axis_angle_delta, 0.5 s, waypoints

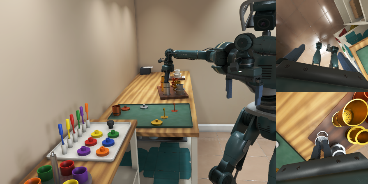R 65 -738 131, 7 -13 -99, -91 -41 -1, 11. L 391 143 252, 0 0 -100, 0 -100 0, 110. Base. Camera 1172 691 536, -49 -83 -26, -85 53 -7

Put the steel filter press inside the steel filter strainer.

right position: 0.0 0.0 -2.0; rotation: -0.51 -0.82 -0.24 0.1; gripper: 0.0
left position: 0.0 0.0 0.0
base: 0.0 0.0 0.0
